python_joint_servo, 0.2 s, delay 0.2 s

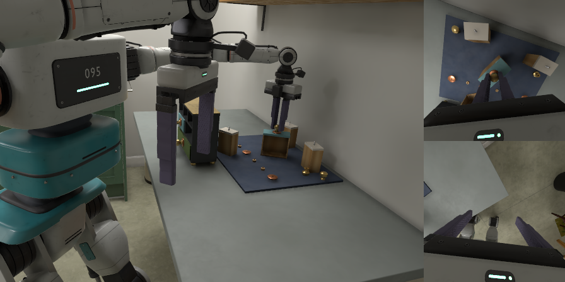R joints 116 28 -93 96 -66 97 -111, 429 -97 261, 0 0 -100, 0 -100 0, 128. L joints 102 70 -102 58 94 -91 -127, 461 610 124, 0 0 -100, 91 -41 0, 23. Torso joints 327. Base. Camera 651 -564 497, -33 87 -36, 92 38 6
right.servo_j([2.028, 0.484, -1.625, 1.672, -1.152, 1.685, -1.939])
right.gripper.move(0.128)
left.servo_j([1.777, 1.219, -1.782, 1.005, 1.638, -1.596, -2.218])
left.gripper.move(0.023)
torso.move(0.327)
base.move(0.000, 0.000, 0.000)

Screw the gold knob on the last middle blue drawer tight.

right.servo_j([2.028, 0.482, -1.625, 1.668, -1.152, 1.686, -1.940])
left.servo_j([1.739, 1.224, -1.736, 1.008, 1.623, -1.596, -2.809])
left.gripper.move(0.012)
